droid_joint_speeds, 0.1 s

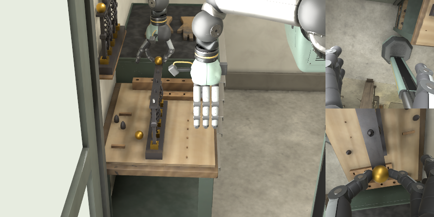R joints 106 43 -117 96 -72 9 150, 555 -276 1106, 1 0 -100, 99 -15 1, 22, tips 0 -20 144, 23 78 145, 0 20 146, -23 86 142. L joints 155 58 -142 127 -78 28 -123, 409 338 1268, 0 0 -100, 0 -100 0, 126, tips 0 76 145, 23 -74 147, 0 -74 147, -23 -74 147. Torso joints 920. Base. Camera 479 1578 2025, 3 -85 -52, -100 -3 -1

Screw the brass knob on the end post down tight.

[-0.02, 0.00, 0.04, -0.01, -0.03, -0.02, 0.23, 0.94, 0.000, 0.000, 0.000, 0.000, 0.000, 0.000, 0.000, 0.000, 0.000, 0.000, 0.000, 0.000, 0.00, 0.00, 0.00, 0.00, 0.00, 0.00, -0.01, 0.00, 0.000, 0.000, 0.000, 0.000, 0.000, 0.000, 0.000, 0.000, 0.000, 0.000, 0.000, 0.000, 0.000, 0.000, 0.000, 0.00]
